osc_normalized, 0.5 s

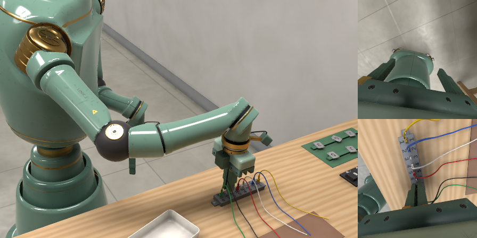R 579 -348 865, -1 0 -100, 57 -82 0, 4. L 285 -8 669, 0 0 -100, 0 -100 0, 110. Camera 461 -1193 1555, -2 86 -51, 100 6 5

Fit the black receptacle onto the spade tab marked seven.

[-0.013, -0.008, -0.020, 0.000, 0.000, 0.000, 1.00, 0.000, 0.000, 0.000, 0.000, 0.000, 0.000, -1.00]
